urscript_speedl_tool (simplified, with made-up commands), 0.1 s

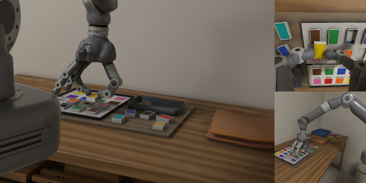R -109 312 1194, -3 100 1, -92 -3 38, 20, tips 0 -24 158, 30 111 167, 0 20 160, -30 111 167. Camera 374, 1 24 97, 100 -6 0

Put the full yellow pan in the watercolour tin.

speedl(in_tool([-0.060, 0.248, 0.021, 0.02, -0.02, -0.07]), a=5)
rq_move(246)
set_thumb([0.000, 0.000, 0.000])
set_index([0.000, 0.000, 0.000])
set_middle([0.000, 0.000, 0.000])
set_ring([0.000, 0.000, 0.000])
